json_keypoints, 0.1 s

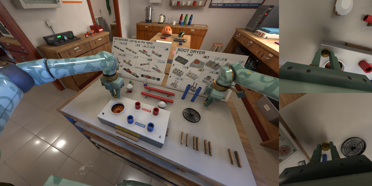R 582 -323 62, 1 0 -100, -93 38 -1, 27. L 514 220 102, 1 0 -100, -21 -98 0, 27. Base. Camera 156 14 493, 71 12 -70, 17 -98 0
{"right": {"points": [580.4, -322.4, 181.6, 603.7, -331.6, 62.0, 560.4, -314.0, 61.3]}, "left": {"points": [513.2, 220.6, 221.7, 509.0, 197.3, 101.8, 518.8, 242.9, 101.6]}, "base": [0.0, 0.0, 0.000]}

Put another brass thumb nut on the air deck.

{"right": {"points": [534.0, -308.6, 191.1, 544.0, -311.1, 71.1, 524.6, -305.1, 71.1]}, "left": {"points": [513.4, 220.5, 219.1, 511.8, 210.1, 99.2, 516.0, 229.7, 99.1]}, "base": [0.0, -0.1, 0.000]}
